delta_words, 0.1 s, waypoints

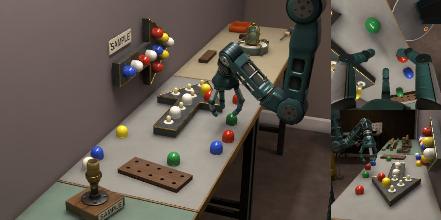R 212 799 1805, 0 100 1, 9 1 -100, 61, tips 0 -38 152, 33 19 153, -34 20 153. Base. Camera 887, 0 41 91, 100 0 0

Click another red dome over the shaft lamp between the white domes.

R right 10 down 24 near 69 ccw 8 open 1t500500500i500500500m500500500
